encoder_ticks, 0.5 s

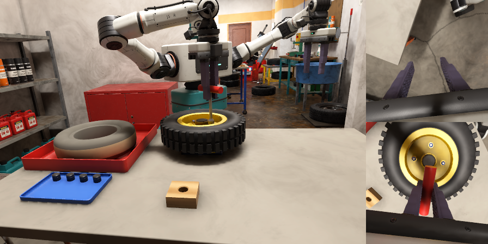R joints 130 54 -107 109 117 -97 54, 398 -253 1049, 0 0 -100, 2 100 0, 21. L joints 127 47 -107 88 -65 102 -64, 468 283 1078, 0 0 -100, -97 25 0, 62. Torso joints 313. Base. Camera 970 -781 1197, -78 56 -29, 60 80 -6
3529,2662,825,3288,3375,943,2667,21,3496,2585,827,3053,1303,3204,1315,62,313,0,0,2048

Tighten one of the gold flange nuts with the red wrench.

3496,2668,852,3296,3356,938,2402,0,3496,2586,826,3054,1302,3203,1314,62,313,0,0,2048
